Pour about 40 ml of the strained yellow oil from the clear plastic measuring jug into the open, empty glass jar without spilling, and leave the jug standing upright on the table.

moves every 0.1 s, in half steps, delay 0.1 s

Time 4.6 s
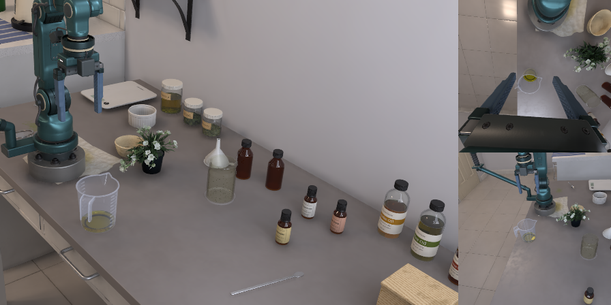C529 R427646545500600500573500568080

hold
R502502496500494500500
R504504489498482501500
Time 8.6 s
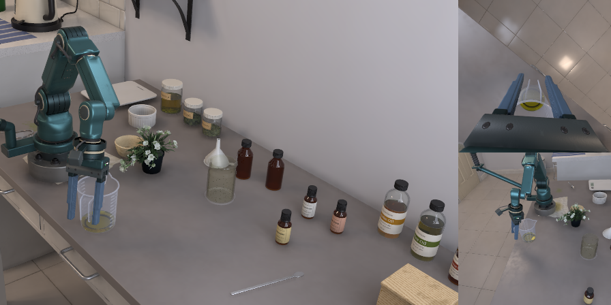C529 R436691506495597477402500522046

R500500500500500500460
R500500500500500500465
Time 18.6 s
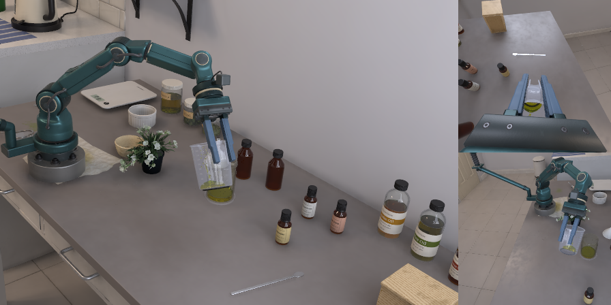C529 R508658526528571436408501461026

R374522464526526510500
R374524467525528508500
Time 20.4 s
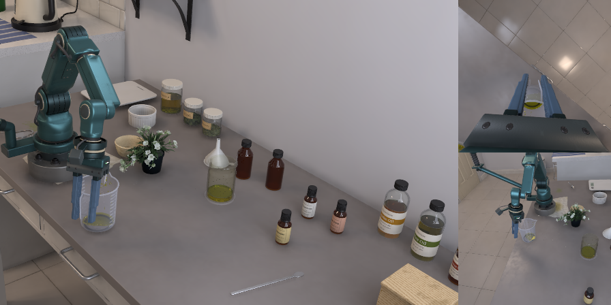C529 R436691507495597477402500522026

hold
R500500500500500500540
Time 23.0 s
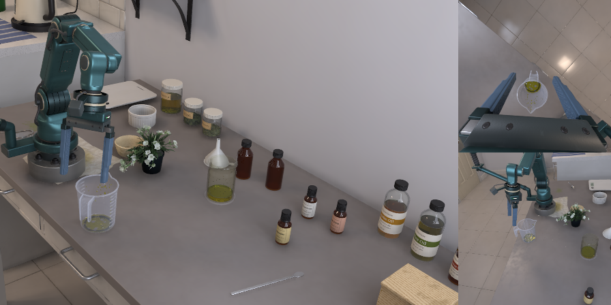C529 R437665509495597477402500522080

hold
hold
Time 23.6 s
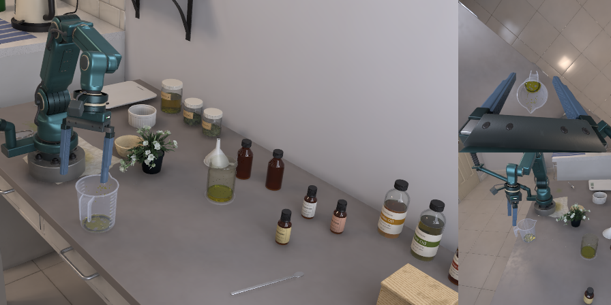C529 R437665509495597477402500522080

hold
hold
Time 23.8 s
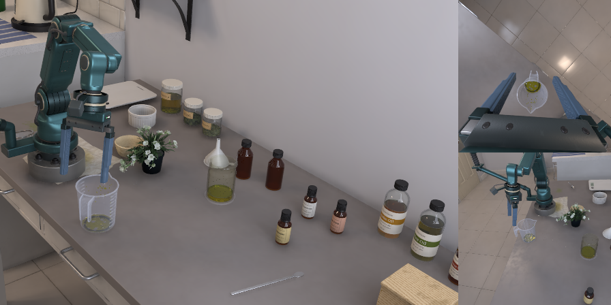C529 R437665509495597477402500522080

hold
hold
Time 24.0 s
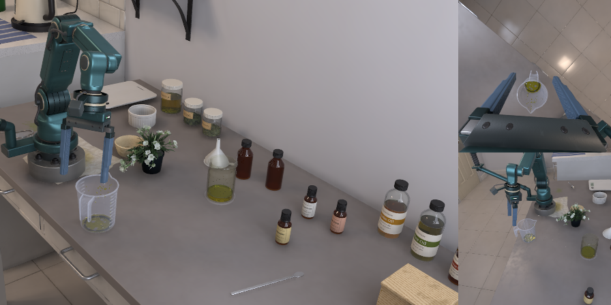C529 R437665509495597477402500522080

done
